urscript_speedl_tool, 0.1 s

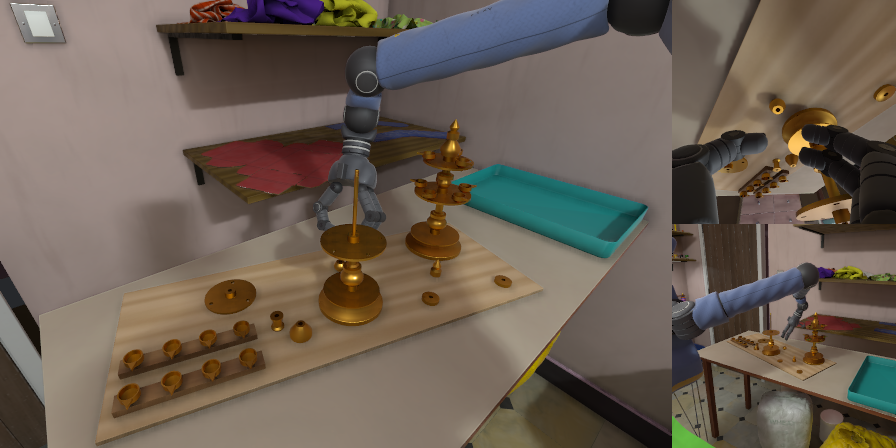R 21 382 622, -13 89 -43, 82 -15 -55, 37, tips 0 -31 159, 15 29 160, -15 29 160. Camera 478, 1 49 87, 100 -2 0

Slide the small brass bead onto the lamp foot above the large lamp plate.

speedl(in_tool([0.032, -0.032, 0.127, 0.01, 0.00, -0.08]), a=5)
rq_move(193)
set_thumb([0.000, 0.000, 0.000])
set_index([0.000, 0.000, 0.000])
set_middle([0.000, 0.000, 0.000])
